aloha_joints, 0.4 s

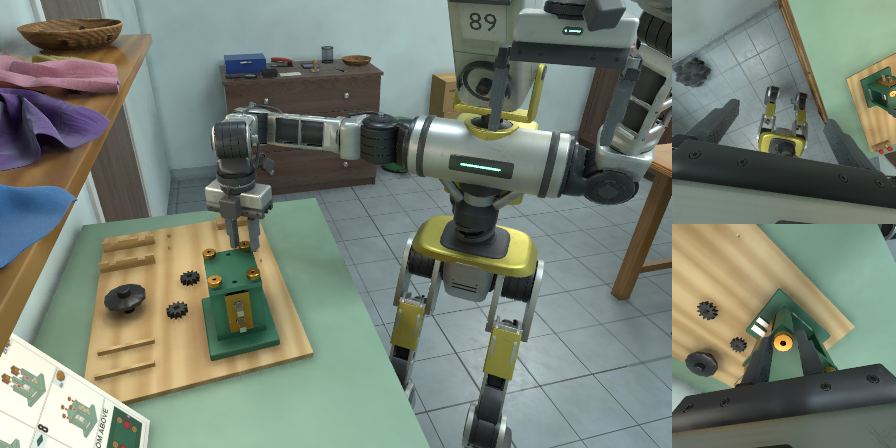R joints 88 84 -73 114 -84 104 25, 350 -388 993, 0 0 -100, -12 99 0, 32. L joints 160 4 -140 57 -17 109 -148, 392 94 1305, 0 0 -100, 0 -100 0, 110. Torso joints 371. Base. Camera 969 80 1486, -78 -35 -51, -40 91 0
[2.799, 0.075, -2.435, 0.999, -0.292, 1.907, -2.578, 1.00, 1.541, 1.460, -1.272, 1.996, -1.460, 1.821, 0.428, 0.29, 0.371, 0.000, 0.000, 0.000]

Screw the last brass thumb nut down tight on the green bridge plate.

[2.799, 0.075, -2.436, 0.999, -0.292, 1.907, -2.578, 1.00, 1.497, 1.461, -1.223, 1.999, -1.465, 1.825, -0.499, 0.29, 0.371, 0.000, 0.000, 0.000]
